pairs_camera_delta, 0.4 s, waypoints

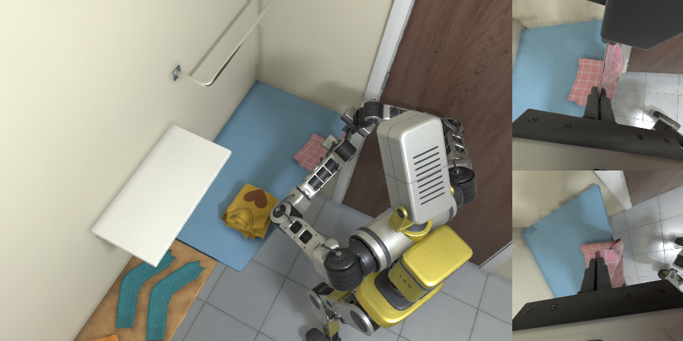R 339 -155 1709, -23 19 95, 78 62 6, 2. L 283 -81 1689, -2 -8 100, 78 62 6, 2. Base. Camera 1554, 0 -50 -86

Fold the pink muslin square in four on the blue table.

R: position x=-19 y=+2 z=+29 rotation rx=-3.1 ry=+4.1 rz=-1.8 grip=-2 | L: position x=-19 y=+3 z=+29 rotation rx=-2.7 ry=+4.4 rz=-2.1 grip=-2 | base forward=+0 left=+0 turn_left=+0.0
